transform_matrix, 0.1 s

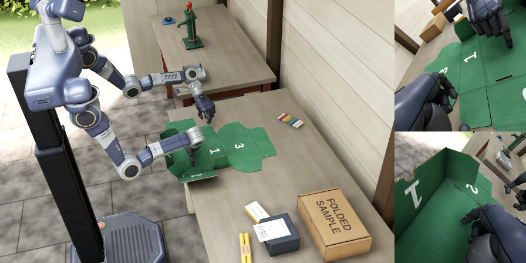R 453 -11 14, 1 1 -100, 3 100 1, 65, tips 17 -9 122, 15 99 125, 6 44 74, -10 40 66, -21 39 60. L 572 185 41, 4 -13 -99, -30 94 -14, 28, tips 16 -17 106, 16 -77 107, 6 -44 74, -10 -40 66, -21 -39 60. Base. Camera 256 -1456 1314, 13 77 -62, 97 -22 -8
right matrix: -0.999 0.032 0.008 0.453 0.032 0.999 0.010 -0.011 -0.007 0.010 -1.000 0.014; gripper: 0.065; thumb: 0.017 -0.009 0.122; index: 0.015 0.099 0.125; middle: 0.006 0.044 0.074; ring: -0.010 0.040 0.066; little: -0.021 0.039 0.060
left matrix: -0.953 -0.301 0.043 0.572 -0.304 0.944 -0.131 0.185 -0.001 -0.138 -0.990 0.041; gripper: 0.028; thumb: 0.016 -0.017 0.106; index: 0.016 -0.077 0.107; middle: 0.006 -0.044 0.074; ring: -0.010 -0.040 0.066; little: -0.021 -0.039 0.060
base: 0.000 0.000 0.000

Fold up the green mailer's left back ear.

right matrix: -0.999 0.035 -0.001 0.451 0.035 0.999 -0.019 -0.013 0.001 -0.019 -1.000 0.005; gripper: 0.063; thumb: 0.017 -0.008 0.123; index: 0.015 0.096 0.126
left matrix: -0.957 -0.286 0.042 0.573 -0.289 0.949 -0.128 0.186 -0.003 -0.135 -0.991 0.017; middle: 0.006 -0.044 0.075; ring: -0.010 -0.041 0.066
